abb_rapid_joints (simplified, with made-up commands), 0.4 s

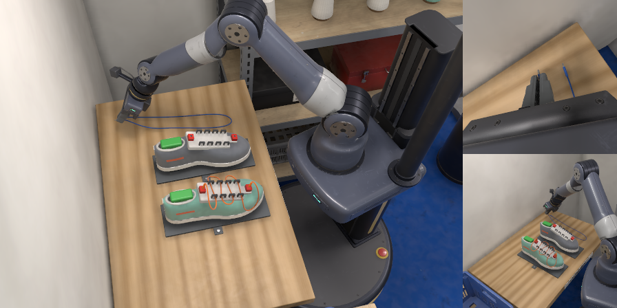R joints 45 54 74 31 24 -38, 543 -417 62, 50 -21 -84, -51 -85 -9, 4. Torso joints 540. Base. Camera 706 562 1239, -27 -49 -83, -88 48 0
MoveAbsJ [45.0,54.4,73.9,30.8,23.8,-37.8], v10, fine, tool0;
g_MoveTo 3.8;
Set_torso [540.4];
Set_base [0.0,0.0,0.0];

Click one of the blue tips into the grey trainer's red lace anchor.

MoveAbsJ [50.3,44.4,80.1,33.0,43.9,-16.1], v300, fine, tool0;
g_MoveTo 0.2;
